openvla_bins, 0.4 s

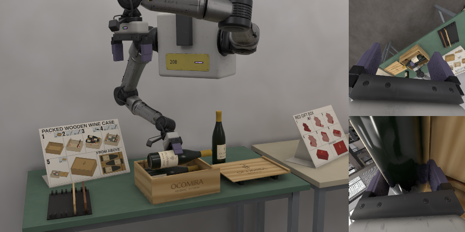R 7 183 1859, 28 82 -51, -25 57 78, 74. L -126 -176 1238, 2 98 21, -85 -9 52, 94. Base. Camera 748, -2 -98 -21

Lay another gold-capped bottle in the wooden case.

130 167 133 127 129 128 175 128 128 128 128 128 128 255 128 128 128
